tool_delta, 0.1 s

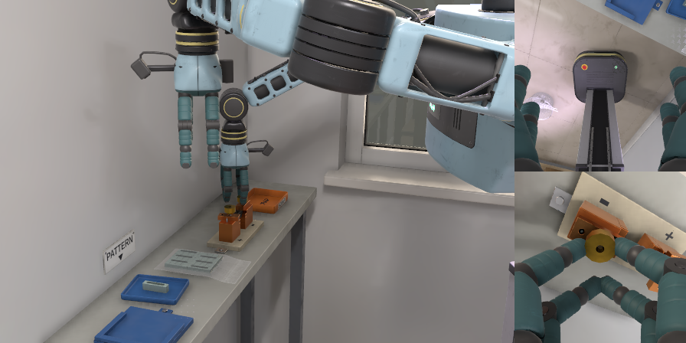R -51 534 1482, 0 100 0, 16 0 -99, 17, tips 18 -17 129, 19 17 130, -19 5 126, -19 -4 126. L -81 258 933, 0 100 0, -8 0 100, 112, tips 19 66 131, 19 -66 131, -19 -66 131, -19 66 131. Base. Camera 618, 0 30 95, 100 -1 0

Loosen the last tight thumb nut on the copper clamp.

R505513499500500418485t500524488i499463476m500474482r500525482 L500500500500500500500 B500500500
